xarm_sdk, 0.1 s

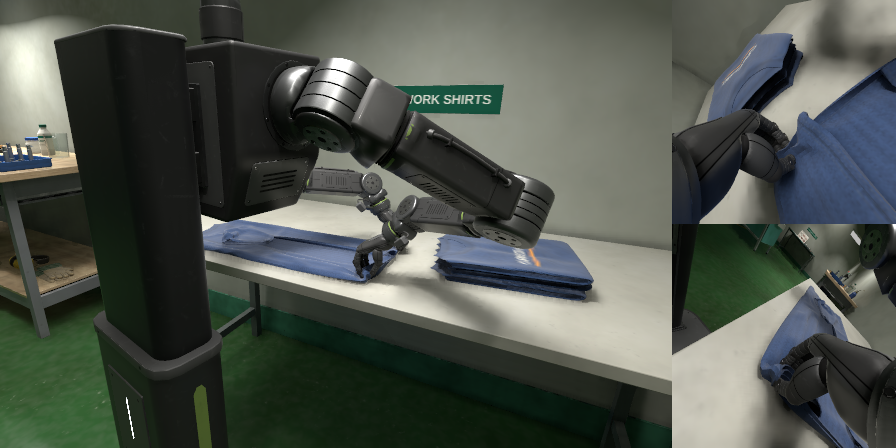R 384 -72 14, -1 6 -100, -23 97 6, 3, tips 13 35 102, 18 50 104, 3 52 104, -11 50 102, -23 52 91. L 587 -27 14, -2 5 -100, -26 96 5, 7, tips 14 -33 102, 18 -52 104, 4 -53 104, -10 -51 102, -23 -52 92. Base. Camera -333 -526 408, 75 59 -30, 62 -79 1
right.set_servo_cartesian([383.7, -71.7, 13.5, 176.7, 0.1, -166.8])
right.set_gripper_position(33)
right.move_thumb(13.3, 35.0, 101.6)
right.move_index(17.5, 49.6, 103.9)
right.move_middle(3.0, 51.7, 104.1)
right.move_ring(-10.7, 49.9, 102.3)
right.move_little(-23.3, 51.5, 91.4)
left.set_servo_cartesian([587.5, -27.3, 13.6, 177.0, -0.1, -164.6])
left.set_gripper_position(73)
left.move_thumb(13.8, -33.1, 101.6)
left.move_index(17.8, -52.3, 104.3)
left.move_middle(3.5, -52.9, 103.8)
left.move_ring(-10.5, -50.7, 102.5)
left.move_little(-23.3, -52.1, 92.0)
base.move(0.0, 0.0, 0.0)

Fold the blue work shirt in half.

right.set_servo_cartesian([382.7, -67.4, 11.9, 176.9, 0.1, -166.8])
right.set_gripper_position(0)
right.move_thumb(14.3, 43.5, 98.6)
right.move_index(17.5, 45.0, 102.4)
right.move_middle(4.0, 49.0, 103.9)
right.move_ring(-10.7, 47.9, 102.3)
right.move_little(-23.3, 49.5, 91.4)
left.set_servo_cartesian([586.8, -23.0, 11.7, 176.9, -0.1, -164.7])
left.set_gripper_position(0)
left.move_thumb(14.7, -41.0, 98.7)
left.move_index(17.6, -44.6, 102.4)
left.move_middle(3.6, -50.0, 103.7)
left.move_ring(-10.5, -49.3, 102.4)
left.move_little(-23.3, -51.3, 92.0)
base.move(-0.1, 0.0, 0.0)
